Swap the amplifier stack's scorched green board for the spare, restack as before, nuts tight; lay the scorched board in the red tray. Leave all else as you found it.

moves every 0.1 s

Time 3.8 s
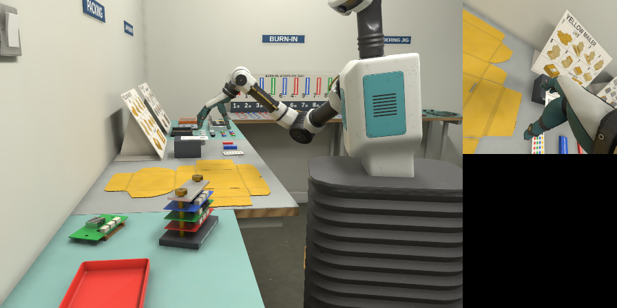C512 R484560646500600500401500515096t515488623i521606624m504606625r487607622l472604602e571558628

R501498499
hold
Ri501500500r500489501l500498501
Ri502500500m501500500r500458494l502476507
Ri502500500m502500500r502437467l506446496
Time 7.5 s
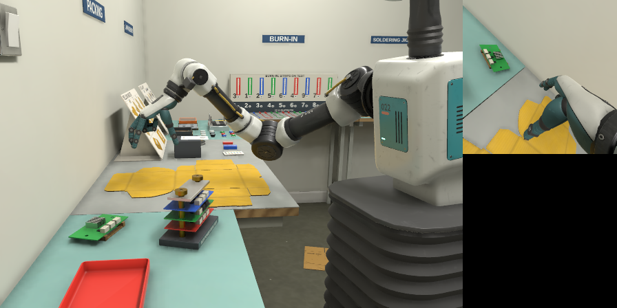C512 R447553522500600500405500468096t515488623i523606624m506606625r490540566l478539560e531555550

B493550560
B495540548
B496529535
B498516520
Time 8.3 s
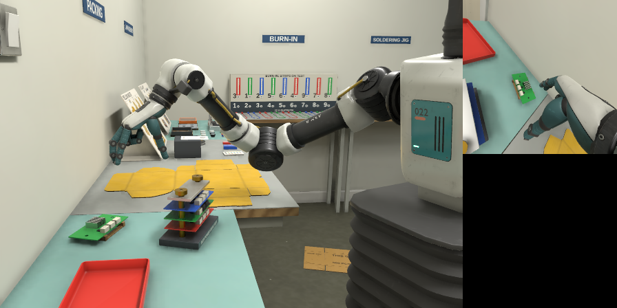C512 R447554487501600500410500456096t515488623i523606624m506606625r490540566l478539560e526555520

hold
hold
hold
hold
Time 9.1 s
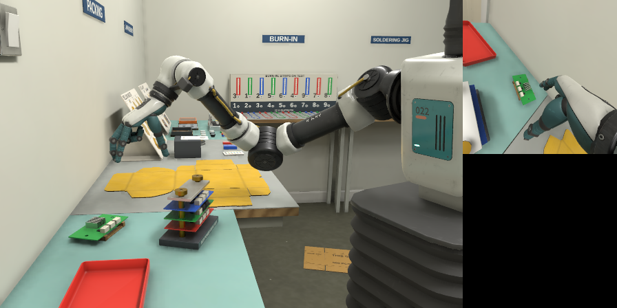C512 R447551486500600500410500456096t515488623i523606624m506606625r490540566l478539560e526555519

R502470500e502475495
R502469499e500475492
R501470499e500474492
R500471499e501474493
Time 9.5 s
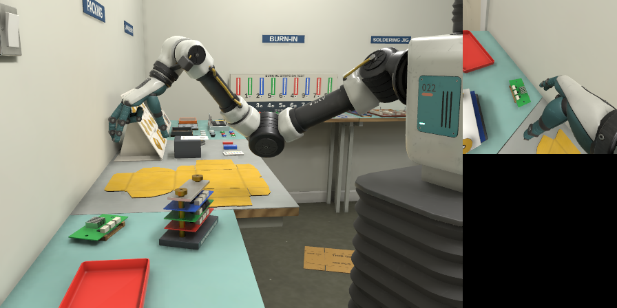C512 R447539486499600500410499456096t515488623i523606624m506606625r490540566l478539560e526545516

R501476499e502475496
R502476500e502476496
R502477500e502477497
R501477499e502477497
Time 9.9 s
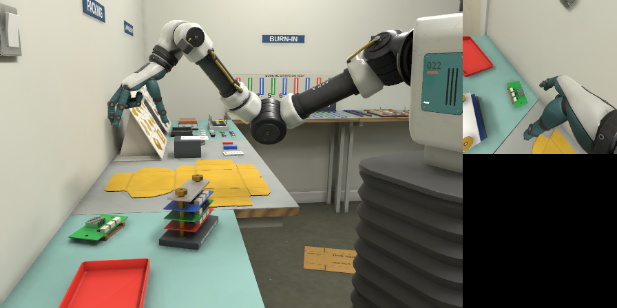C512 R448530486500600500410500456096t515488623i523606624m506606625r490540566l478539560e527535514

R501476499e502476496
R501477499e502476497
R501479499e503477498
R501485499e505480500
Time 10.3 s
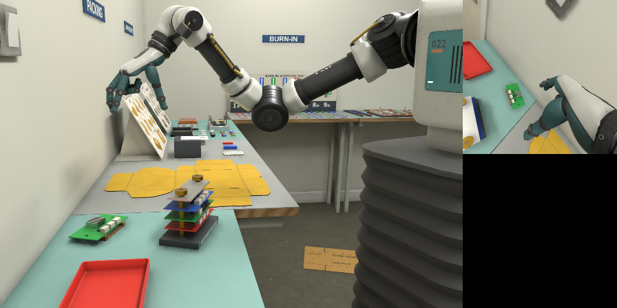C512 R447522486500600500410500456096t515488623i523606624m506606625r490540566l478539560e527526512

R501491499e503487501
hold
hold
R501497500500500500500
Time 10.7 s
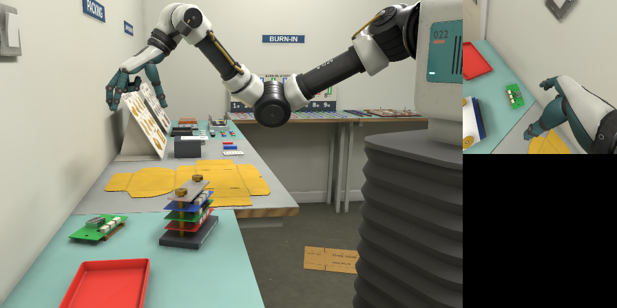C512 R447522486500600500410500456096t515488623i523606624m506606625r490540566l478539560e528524512

hold
hold
hold
R502498501
R502500503500501501500
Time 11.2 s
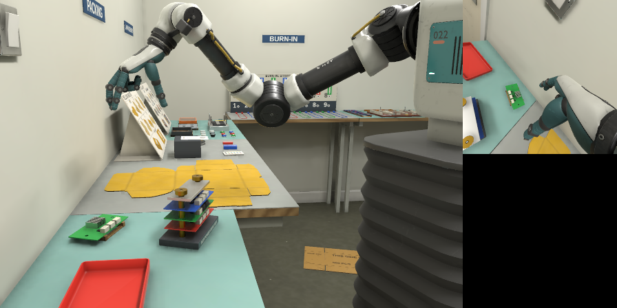C512 R447521486500600500410500456096t515488623i523606624m506606625r490540566l478539560e528523512

R503502507501503502500
R505504511501504502500
R507506514501504503500
R508507515501504504500
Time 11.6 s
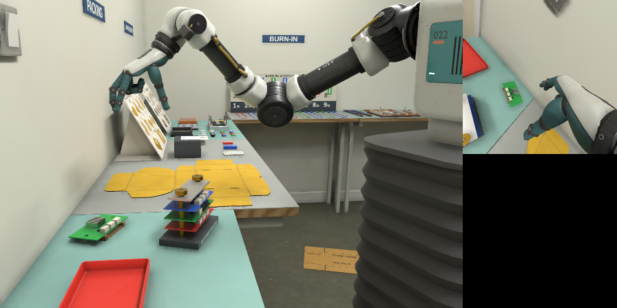C512 R448524490497600501408498460096t515488623i523606624m506606625r490540566l478539560e532524518

R510508515501504505500
R512508513502504505500
R515508509502503504500
R517508504502501504500
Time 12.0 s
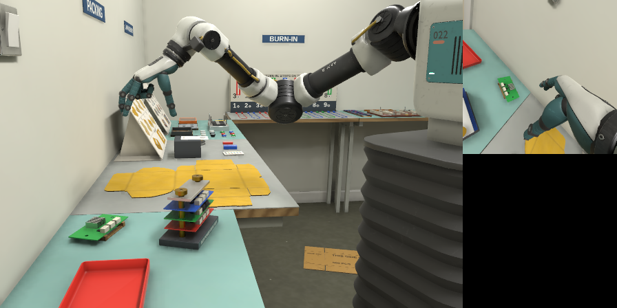C512 R452528496491600504407493465096t515488623i523606624m506606625r490540566l478539560e540523532

R520509499501499503500
R523510493500497502500
R525511487500495500500
R527513483500494498500
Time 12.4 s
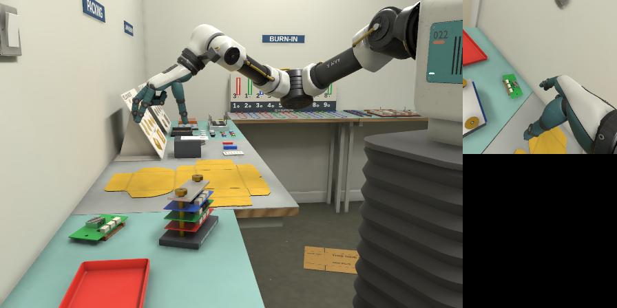C512 R460532494488599504408491462096t515488623i523606624m506606625r490540566l478539560e549515546

R529514480499493497500
R530515478499493496500
R530515477498493495500
R529515478498494494500
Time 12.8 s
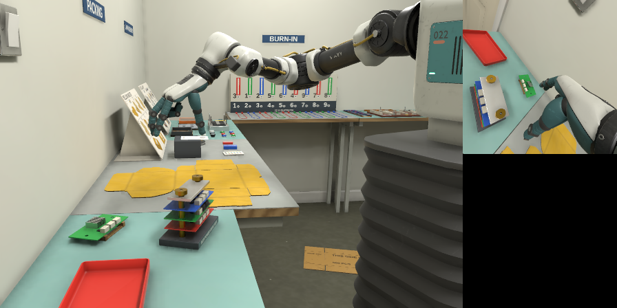C512 R472538487492600502412494453096t515488623i523606624m506606625r490540566l478539560e554503554

R526513481498495494500e501480507
R522511484498496495500e500486504
R516508488499497496500e500488503
R510505492e500493501
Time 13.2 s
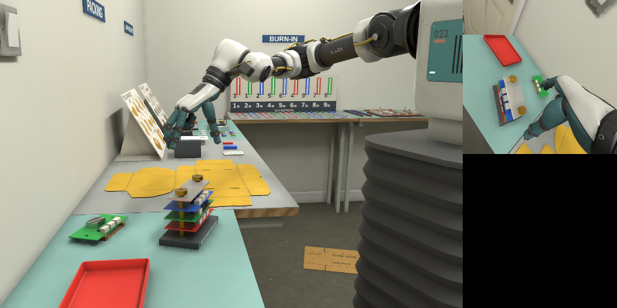C512 R481543481499600500414499448096t515488623i523606624m506606625r490540566l478539560e554496556

R504501495500499499500
hold
R500498498
hold
hold
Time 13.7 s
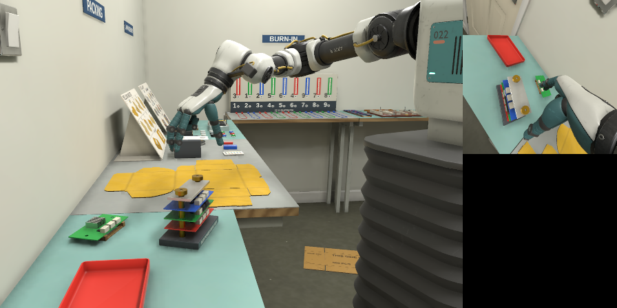C512 R482544480500600500415500448096t515488623i523606624m506606625r490540566l478539560e554495556

hold
R499505499t500504501i500494501m500495500e506539493
R499512499t500512501i500485501m500488500e510560486
R500518498t500512501i500486501m500488500
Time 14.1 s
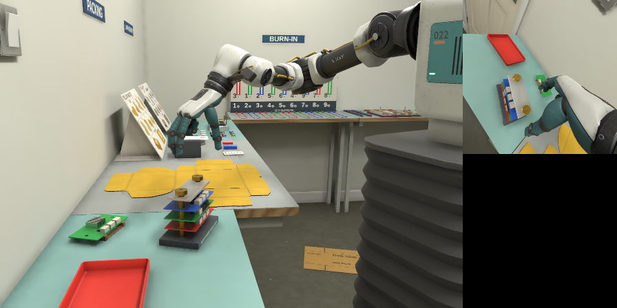C512 R482547480500600500415500448085t515496624i523594626m506598625r490540566l478539560e556507554

R499518499t500513500i501489500m500488500
R499522500t500512500i501489500m500488500
R500521500t500513500i500489500m500488500
R500513500t500513500i500489500m500488500
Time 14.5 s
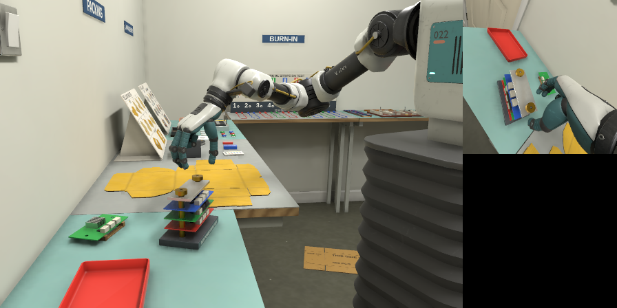C512 R482555481500600500415500448055t515512624i524580626m506583625r490540566l478539560e560522548

Rt500511500i500495500m500489500
Rt500503500i500495500m500495500
Rt500502500m500496500
Rt500501500
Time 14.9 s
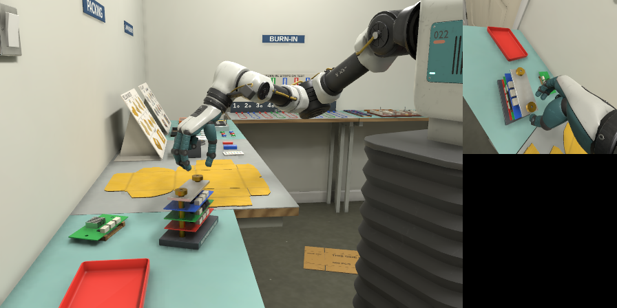C512 R481556481500600500415500448041t515518624i524574626m506574625r490540566l478539560e560524547

Rt501513498i499493499m500493498r500500498l501500498
R500499498t500502500i500499500m501500500r499500500l501500500
R499499498i500501500m500502500r500500501
Rt499495501m500503501r500500501
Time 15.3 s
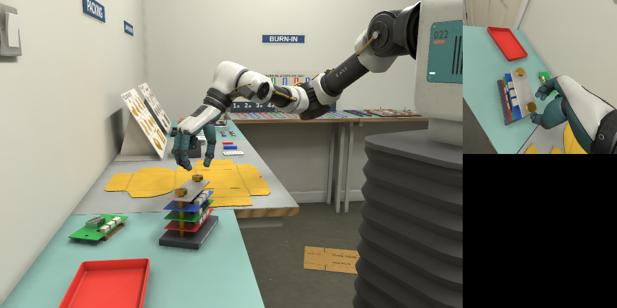C512 R481556481500600500415500448036t515522624i524572625m506573625r490540566l479539560e560524547

hold
hold
R501508499
R502516499
R502519499
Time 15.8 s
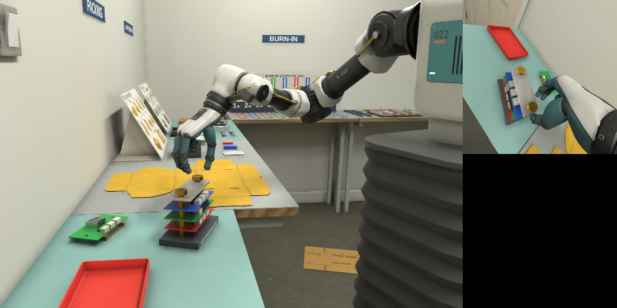C512 R481559481500600500415500448038t515521625i524573626m506574625r490540566l479539560e562528545

R501513499500501500500
R501506499
R501502499
hold
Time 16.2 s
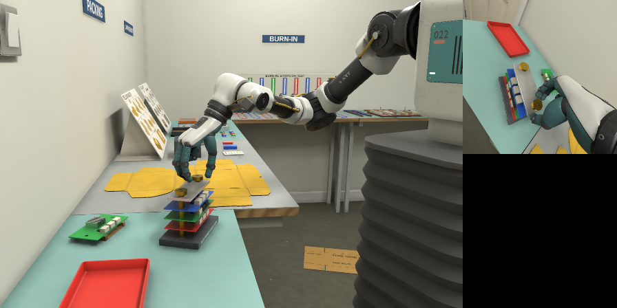C512 R482563481500600500414500448038t515521625i524573626m506574625r490540566l479539560e564531543

hold
Rt500513500i500488500m500488500
hold
Rt500503499i500497499m500498499
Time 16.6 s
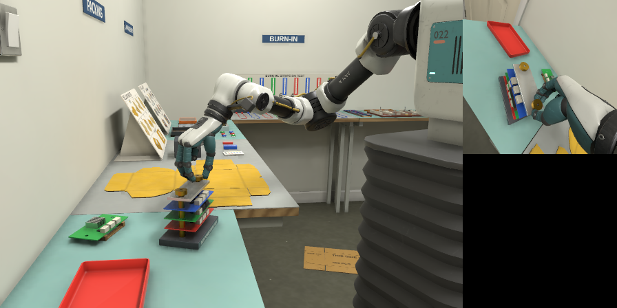C512 R482563481500600500414500448021t515529625i524565626m506565626r490540566l479539560e564532543

Rt501513496i499494498m500495498r500500498l500500499
Rt503529488i498487495m499488494r500500497l500500497
Rt505541479i497479492m499481491r500500497
R500498498500491500500t506541479m499481491r500500497l501500497
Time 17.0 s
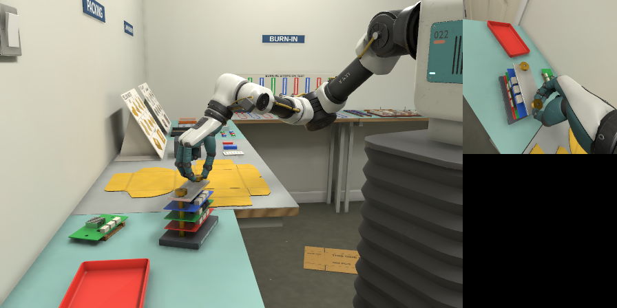C512 R482563481500600500415500448017t514532623i524564625m506564624r490540563l479539557e564532543

R499498498500474500500i497479492r500500497
R499498499500460500500r500500497l501501498
R499498499500455500500t505535483i497481493m500485493r500500497l500500498
R500498499500456500500t503528488i497484494m500489495l500500498
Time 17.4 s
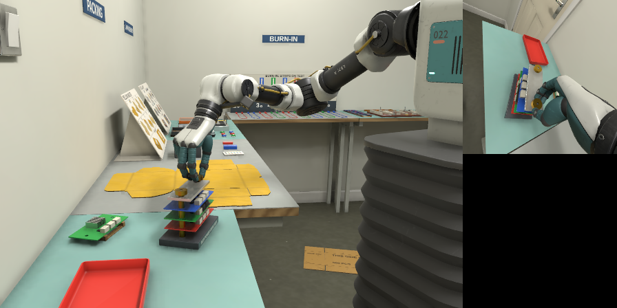C512 R481563481500600501450501413017t516532624i524565625m506562624r490540560l479540554e558522548

R500498498500458500500t502529488i497483494m500488495r500501497l500500498
R501498498499471500500t503533485i498481493m500487494l500501498
Rt502527489i498484495m500489495r500501498l500501498
R502498498500497500500t502532486i498483494m499488494r500501498
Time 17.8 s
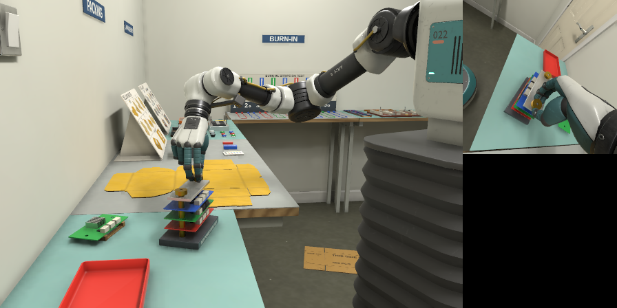C512 R481563481500600500480500402017t516531624i524564625m506562624r490541557l479540552e553525542

Rt503534484i497481493m499486493l500501499
Rt504537482i497480492m499485493r499501499
Rt504537482m500485493r499502499
R501498498500491500500t503534484i496482493m500487493
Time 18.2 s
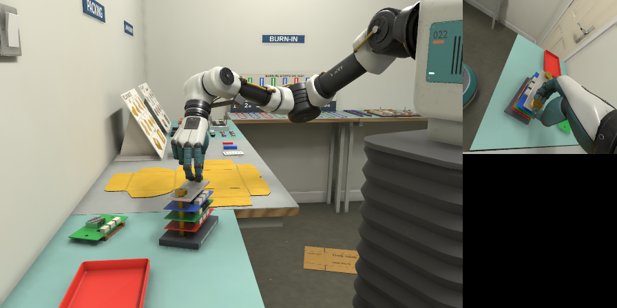C512 R481563481500600500481500402016t515532624i524564625m505562624r490543556l478541551e553525541

R501498499500473500500t503532486i497483494m500488494
R501498498500457500500t503530487i497484494m500488495
R501498498500450500500t502526490i498485495m500490496l500501500
R501498498500458500500t502522492i498487496m501492497
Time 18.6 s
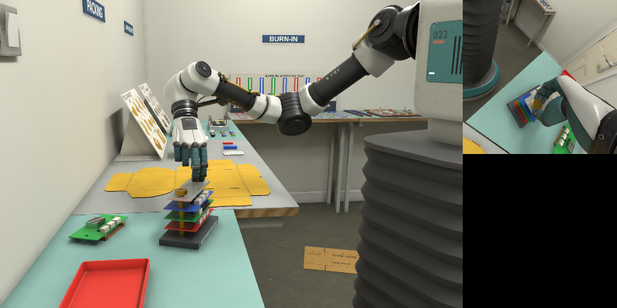C512 R481563481500600500535500406017t515531624i523564625m505562624r490543556l478542551e544532527

R501498498500476500500t502523491
Rt502526490i498486496m500491496
Rt501527489i498486495m499490495
hold
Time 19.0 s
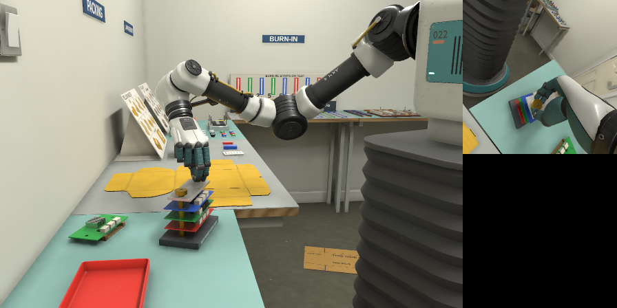C512 R481563481500600500547500412017t515531624i523564625m506562624r490543556l478542551e540533520

R502498499t500521493i499489497m500493497
R502498499500503500500t500507498i500496499m501498499
R502498499500507500500t500499500i500501500m501501500
R502499500501524500500t500497500i499504500m500503500
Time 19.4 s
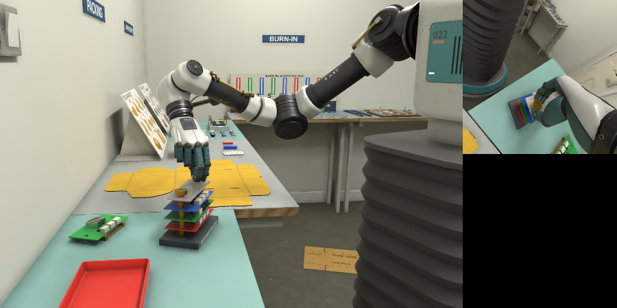C512 R481563481501600500542499409021t515528624i524565625m506563624r490543556l478542551e541533521

R502499500501543500500t500496500i499506500m500505500
R502499501501553500500t500493500i500507500m500508501r500498504l501498503
R502498501500554501500i500504500m500506501l501497504
R501498500500550501500t500497500r500498507l500499503
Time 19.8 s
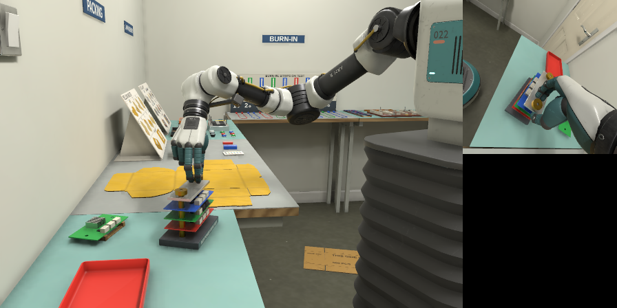C512 R481563481501600501477501403035t515521624i523572625m506571625r490541559l478540554e552527540

R501498498500548501500r500500504l501498503
R501499497500547501500r500500502l501498503
R501499497500547501500r500500502l501499503
R501499498500547501500r500500502
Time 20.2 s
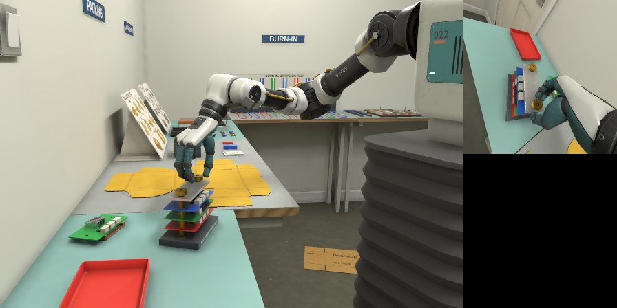C512 R482563481501600501424501435035t515521624i523572625m506571625r490541564l479538558e561524547

R501498498500547501500r500500502
R500499499500547501500r500500502l500500501
R500499499500547500500l500500501
R500499499501549499500r500499501
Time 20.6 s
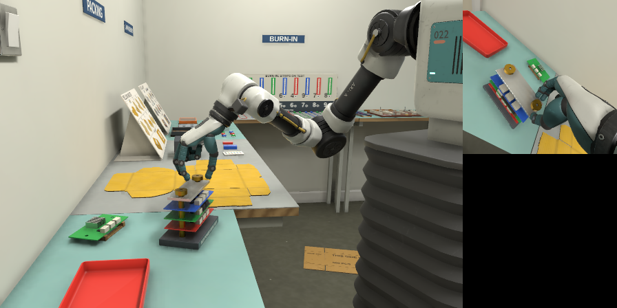C512 R481563481500600499400500491035t515521624i523572625m506571625r490541566l478539559e567547526

R501499498501551499500
R502500497501553499500
R502500497501555499500
R501500498501556499500
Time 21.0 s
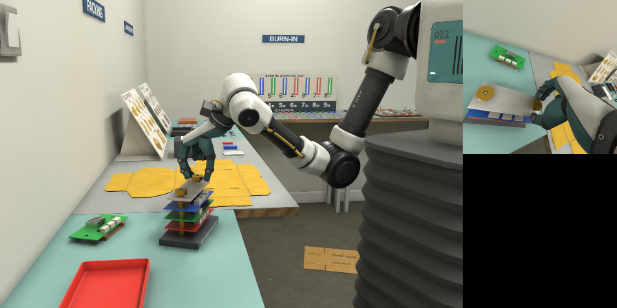C512 R482563481500600499419500559035t515521624i523572625m506571625r490540566l478539559e566559491

R501499498502550499500
R501499498502531499500
R501498499501513499500
hold
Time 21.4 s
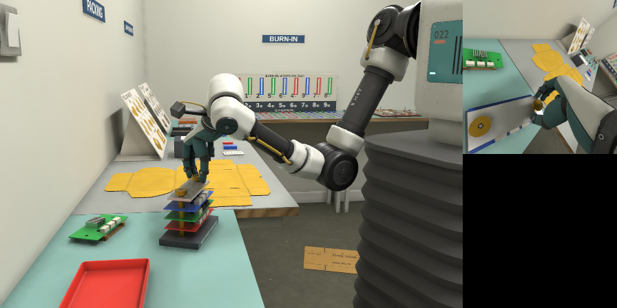C512 R481563481500600500446500584035t515521624i523572625m506571625r490540566l478539559e560557478

hold
hold
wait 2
R502499499
hold
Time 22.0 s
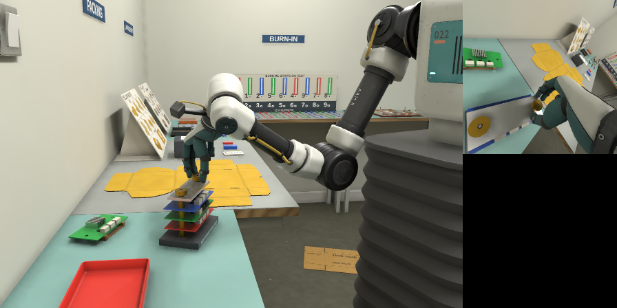C512 R481563481500600500446500584035t515521624i523572625m506571625r490540566l478539559e560557478

hold
hold
Rt500508500i501492500m500492500
Rt500503500i500499500m500499500
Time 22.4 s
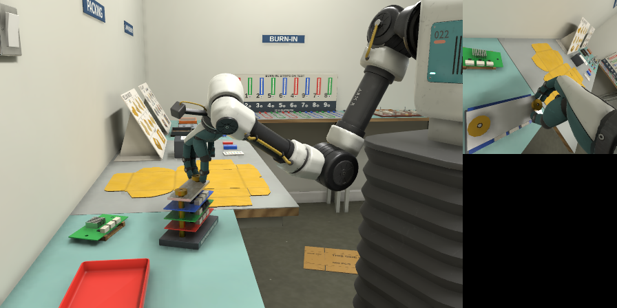C512 R482563481501600500446500584027t515525624i524568625m506567625r490540566l478539559e560557478

Rt500501500i500499500m500499500
Rt500504500i500495500m500495500
Rt500504500i500495500m500495500
Rt500505500i500495500m500495500
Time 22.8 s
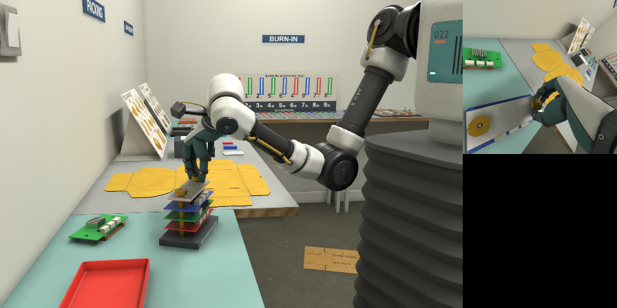C512 R482563481501600500446500584021t515528625i524565626m506564626r490540566l478539559e560557478

Rt500504500i500500499m500499500
Rt500504499i500497499m500497499
Rt501509497i499494498m500495497r500500497l501501498
Rt501514496i499491498m500493497
R501498499500494500500t501513496r500500497l501501497
R501498500500475500500r500500497
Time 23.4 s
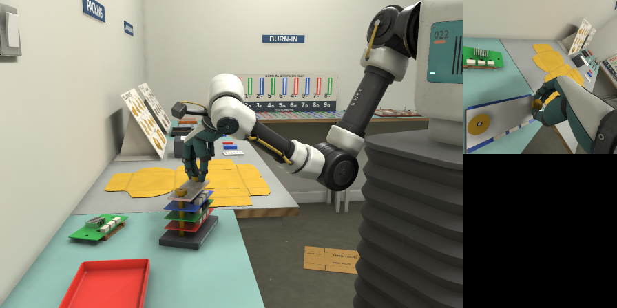C512 R482563481501600500442500581019t515530624i524564625m506563625r490540563l479540556e561557478

R501498500500455500500r500500497l500500498
R502498500499445501500r500500497l500500498
R501498500499444501500
R501498500499447500500r500501497l500501498
